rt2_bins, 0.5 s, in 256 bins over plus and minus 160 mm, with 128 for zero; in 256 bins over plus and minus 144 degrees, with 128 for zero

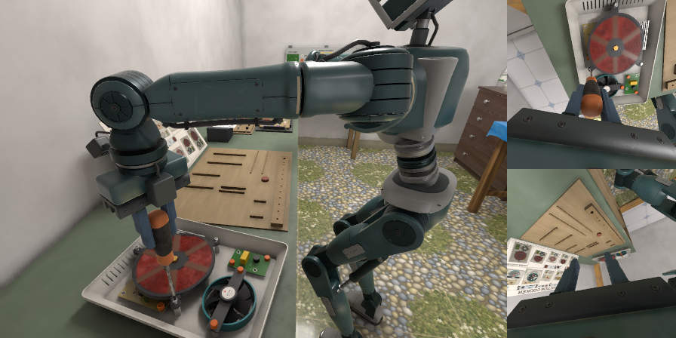R 444 -57 1022, -11 71 -70, -99 -15 -1, 46. L 149 736 997, 1 0 -100, 7 -100 0, 29. Base. Camera -173 859 1275, 61 -64 -47, -73 -68 -1

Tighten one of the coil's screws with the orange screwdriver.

0 128 128 128 128 128 128 147 127 127 128 128 128 74 218 128 128 128
